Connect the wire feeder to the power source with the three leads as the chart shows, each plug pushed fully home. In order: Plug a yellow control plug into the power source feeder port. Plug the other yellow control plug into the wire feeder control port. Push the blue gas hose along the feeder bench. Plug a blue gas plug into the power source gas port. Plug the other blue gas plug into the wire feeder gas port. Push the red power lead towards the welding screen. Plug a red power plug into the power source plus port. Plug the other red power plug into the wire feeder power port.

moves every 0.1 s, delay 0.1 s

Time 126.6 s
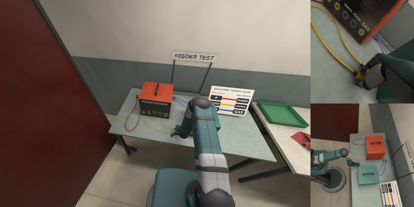C547 R550734370505600500500500600008t515531625i515564626m506544569e550593332

R501500500502479484500
R502500499503480484500
R503501498505480484500
R503502498506481483500
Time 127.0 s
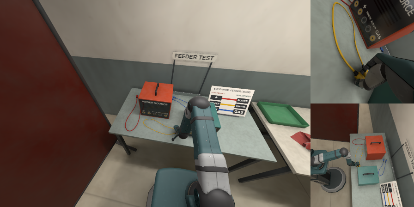C547 R551733370527596509470500595008t515531625i515564626m506544568e549594332

R503502497507482483500
R503501497509483483500
R503502497511484483500
R503503497512485483500
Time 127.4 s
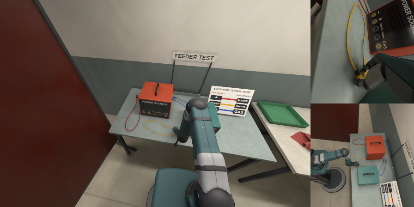C547 R553733370545585529446500584008t515531625i515564626m506544568e548600333

R502503497512487484500
R501502498510492489500
R500501499505496495500
hold
